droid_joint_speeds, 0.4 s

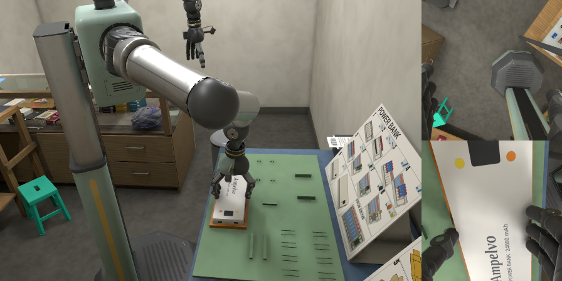R joints 77 75 -109 127 -67 -17 -10, 307 -336 50, -7 4 -100, -85 52 8, 80, tips 0 -49 146, 23 47 147, 0 48 147, -23 49 147. L joints -28 133 30 129 -61 25 -113, 415 298 302, 0 0 -100, 0 -100 0, 126, tips 0 76 145, 23 -74 147, 0 -74 147, -23 -74 147. Torso joints 796. Base. Camera 0 -1123 735, 26 83 -50, 94 -34 -7

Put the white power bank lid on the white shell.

[0.16, 0.17, 0.13, 0.19, -0.25, 0.15, 0.08, 0.33, 0.000, -0.015, 0.000, 0.000, 0.011, 0.000, 0.000, 0.011, 0.000, 0.000, 0.012, 0.000, 0.01, -0.01, 0.00, 0.01, 0.00, -0.01, 0.00, 0.00, 0.000, 0.000, 0.000, 0.000, 0.000, 0.000, 0.000, 0.000, 0.000, 0.000, 0.000, 0.000, 0.001, 0.000, 0.000, 0.000]
